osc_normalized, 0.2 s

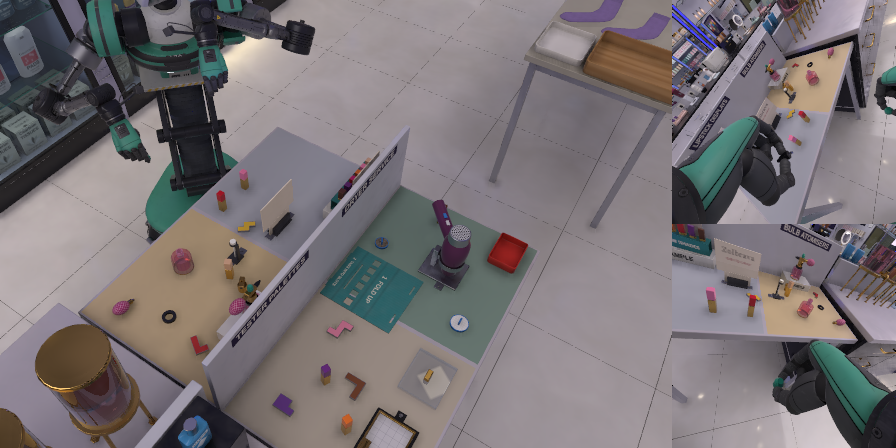R 488 -149 102, -5 25 -97, 98 17 -1, 4, tips 16 34 124, 16 60 125, 7 45 63, -10 43 57, -22 42 51. L 440 82 269, 0 -1 -100, -100 -1 0, 1, tips 18 -35 106, 19 -56 107, 6 -45 62, -10 -43 56, -22 -41 51. Base. Camera 1889 16 1397, -60 20 -78, 28 96 3

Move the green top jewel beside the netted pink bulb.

[0.000, 0.000, 0.000, 0.000, 0.000, 0.000, 0.99, -0.007, -0.006, -0.001, 0.000, 0.000, 0.000, 0.000, 0.000, 0.000, 0.000, 0.000, 0.000, 0.000, 0.000, 0.000, 0.000, 0.000, 0.000, 0.000, 0.000, 0.000, 1.00, 0.000, 0.000, 0.000, 0.000, 0.000, 0.000, 0.000, 0.000, 0.000, 0.000, 0.000, 0.000, 0.000, 0.000, 0.000, 0.213, -0.338, 0.123]
